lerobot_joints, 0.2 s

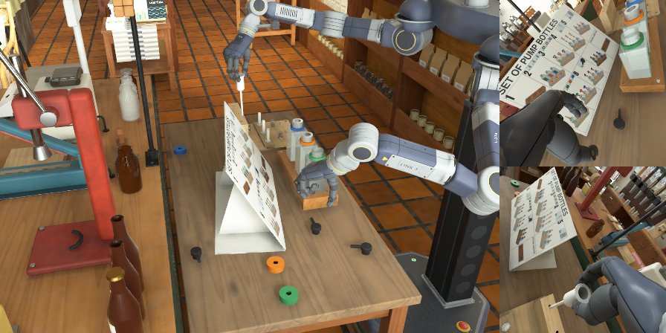R joints 51 89 -70 52 100 -76 -41, 626 -357 277, 1 0 -100, 77 64 0, 20, tips 15 29 124, 24 64 125, 7 65 125, -10 41 58, -21 40 52. L joints 55 60 -68 86 75 -75 -30, 536 217 145, 0 0 -100, -64 77 0, 57, tips 15 -11 124, 24 -83 126, 7 -83 126, -10 -40 66, -21 -39 60. Torso joints 600. Base. Camera 908 1175 861, -17 -84 -52, -98 21 -2
{"right_j1.pos": 50.9, "right_j2.pos": 89.2, "right_j3.pos": -69.6, "right_j4.pos": 51.9, "right_j5.pos": 100.2, "right_j6.pos": -76.4, "right_j7.pos": -40.6, "right_grip.pos": 21, "right_thumb_x.pos": 15.1, "right_thumb_y.pos": 29.3, "right_thumb_z.pos": 123.6, "right_index_x.pos": 23.6, "right_index_y.pos": 64.2, "right_index_z.pos": 125.1, "right_middle_x.pos": 6.6, "right_middle_y.pos": 64.5, "right_middle_z.pos": 125.0, "right_ring_x.pos": -9.6, "right_ring_y.pos": 40.7, "right_ring_z.pos": 57.6, "right_little_x.pos": -21.3, "right_little_y.pos": 40.5, "right_little_z.pos": 52.0, "left_j1.pos": 54.8, "left_j2.pos": 59.6, "left_j3.pos": -67.7, "left_j4.pos": 86.2, "left_j5.pos": 75.0, "left_j6.pos": -74.6, "left_j7.pos": -29.7, "left_grip.pos": 60, "left_thumb_x.pos": 15.0, "left_thumb_y.pos": -10.7, "left_thumb_z.pos": 124.4, "left_index_x.pos": 23.7, "left_index_y.pos": -82.9, "left_index_z.pos": 125.6, "left_middle_x.pos": 6.6, "left_middle_y.pos": -83.4, "left_middle_z.pos": 125.6, "left_ring_x.pos": -9.9, "left_ring_y.pos": -40.3, "left_ring_z.pos": 66.2, "left_little_x.pos": -21.1, "left_little_y.pos": -39.5, "left_little_z.pos": 59.9, "t1.pos": 600.2, "forward.pos": 0.0, "left.pos": 0.0, "turn_left.pos": 0.0}

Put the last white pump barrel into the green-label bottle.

{"right_j1.pos": 49.8, "right_j2.pos": 94.2, "right_j3.pos": -67.7, "right_j4.pos": 52.0, "right_j5.pos": 102.2, "right_j6.pos": -80.7, "right_j7.pos": -37.9, "right_grip.pos": 6, "right_thumb_x.pos": 16.0, "right_thumb_y.pos": 37.9, "right_thumb_z.pos": 121.8, "right_index_x.pos": 22.8, "right_index_y.pos": 59.9, "right_index_z.pos": 124.0, "right_middle_x.pos": 6.3, "right_middle_y.pos": 59.5, "right_middle_z.pos": 123.1, "right_ring_x.pos": -10.5, "right_ring_y.pos": 41.5, "right_ring_z.pos": 56.8, "right_little_x.pos": -21.0, "right_little_y.pos": 40.5, "right_little_z.pos": 51.8, "left_j1.pos": 54.8, "left_j2.pos": 59.5, "left_j3.pos": -67.7, "left_j4.pos": 86.2, "left_j5.pos": 75.0, "left_j6.pos": -74.5, "left_j7.pos": -29.8, "left_grip.pos": 60, "left_thumb_x.pos": 15.1, "left_thumb_y.pos": -9.9, "left_thumb_z.pos": 124.4, "left_index_x.pos": 23.6, "left_index_y.pos": -83.1, "left_index_z.pos": 125.6, "left_middle_x.pos": 6.5, "left_middle_y.pos": -83.3, "left_middle_z.pos": 125.7, "left_ring_x.pos": -9.9, "left_ring_y.pos": -40.3, "left_ring_z.pos": 65.7, "left_little_x.pos": -21.7, "left_little_y.pos": -39.6, "left_little_z.pos": 59.5, "t1.pos": 601.1, "forward.pos": -0.1, "left.pos": 0.0, "turn_left.pos": 0.0}
